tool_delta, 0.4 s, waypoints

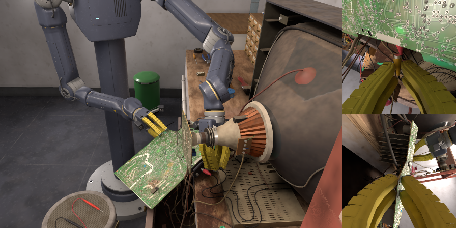R -27 648 872, 64 3 -77, -23 -95 -23, 2. L 137 595 622, 1 84 -55, 80 33 51, 5. Camera 685, 0 54 84, 100 0 0

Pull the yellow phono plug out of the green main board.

R498510500504502498498 L504505522502507495495
